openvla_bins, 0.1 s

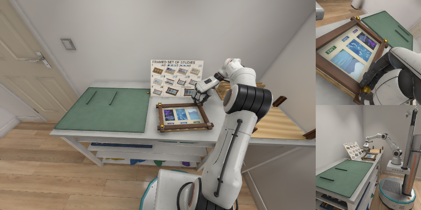R 315 -24 788, 0 71 70, -99 9 -9, 12, tips 22 48 176, 34 79 178, 9 83 178, -14 57 91, -30 56 82. Base. Camera 609, 0 -70 -71

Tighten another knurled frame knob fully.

128 128 128 129 150 150 0 128 130 127 127 127 127 128 127 127 128 128 126 128 129 126 128 128 128
